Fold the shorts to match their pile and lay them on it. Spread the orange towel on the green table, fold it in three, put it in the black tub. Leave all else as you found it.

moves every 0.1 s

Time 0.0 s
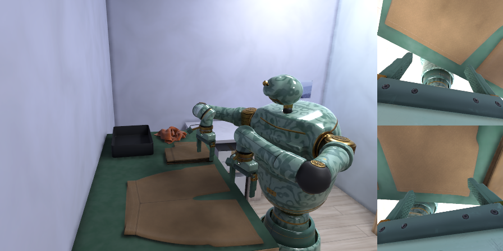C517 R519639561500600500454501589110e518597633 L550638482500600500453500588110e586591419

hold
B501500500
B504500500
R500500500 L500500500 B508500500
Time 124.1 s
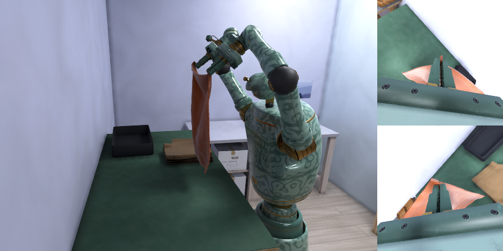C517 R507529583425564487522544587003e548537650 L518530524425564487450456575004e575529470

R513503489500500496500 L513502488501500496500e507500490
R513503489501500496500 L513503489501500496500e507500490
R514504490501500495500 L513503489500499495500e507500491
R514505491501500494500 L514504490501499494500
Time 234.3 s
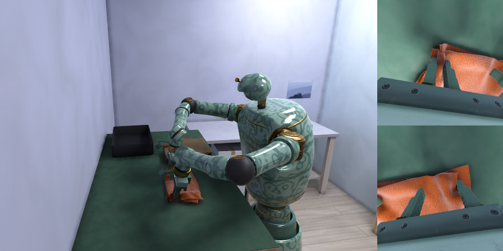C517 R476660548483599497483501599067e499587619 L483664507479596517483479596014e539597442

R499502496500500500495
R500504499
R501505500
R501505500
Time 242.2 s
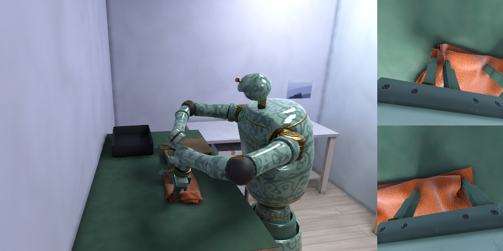C517 R475666550484598489483508598083e499593625 L483664507479596518483479596014e539597442

R501503497
R501503496499500500495
R501503495
R501503495499500499495
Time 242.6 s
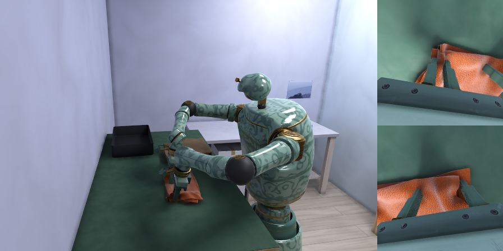C517 R475666549484598489483508598074e499593624 L483664507479596517483479596014e539597442

R501502495
R501502495498500500495
R501503495
R502502496498500500495
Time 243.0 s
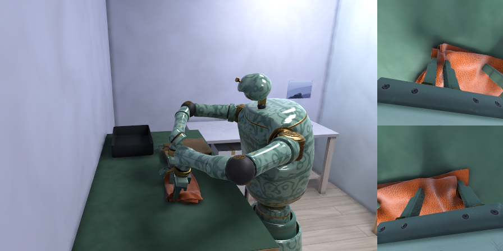C517 R475666547484598488483510598064e499593622 L483664507479596517483479596014e539597442

R502503495498500499500
R501503495498500499495
R501502495498500499500
R501502495497500499495
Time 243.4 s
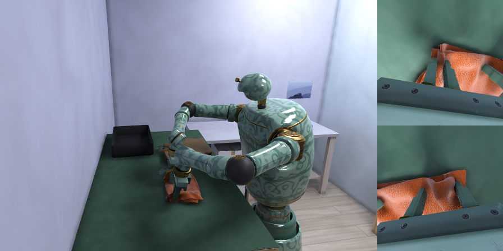C517 R476666545485598485484512598054e499594622 L483664507479596517483479596014e539597442

R502503495
R502503495497500500495
R502503495496500500500
R501502495496500499495
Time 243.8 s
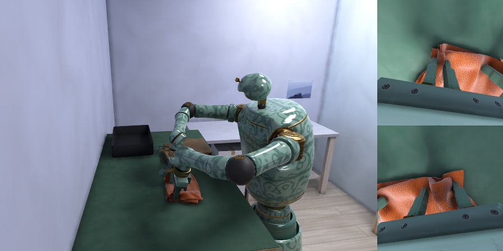C517 R476666544485597482484516597045e499595623 L483664507479596517483479596014e539597442

R501503495
R501502496498500499495
R501502496
R501502496499500500495
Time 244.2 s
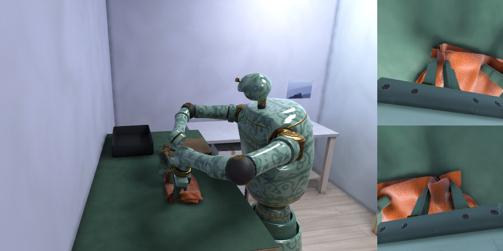C517 R476666542486597480484518597035e499596622 L483664507479596517483479596014e539597442

hold
R501502498500500500495
hold
R500502499499500500495
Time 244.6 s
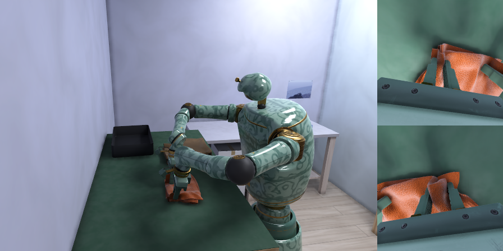C517 R476666541485597480484517597026e499596622 L483664507479596517483479596014e539597442

R500503499
R500503499500500500495
hold
R500502500500499500495
